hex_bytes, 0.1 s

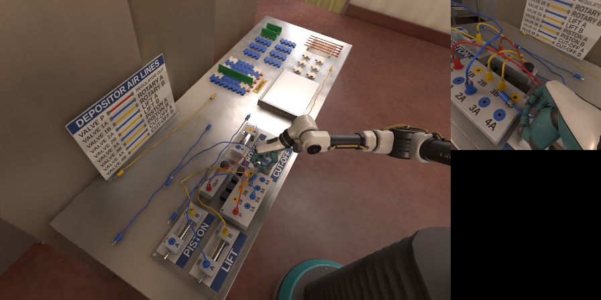R 188 797 493, -10 93 -36, -97 0 26, 0, tips 18 38 107, 20 50 108, 7 45 63, -10 43 56, -22 42 51. Base. Camera 1688, 6 81 58, 100 -7 0

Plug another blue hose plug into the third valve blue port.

800800800800800800FF37FB7A68207F88738207FA7FE8218007EC8288087E2823800800800
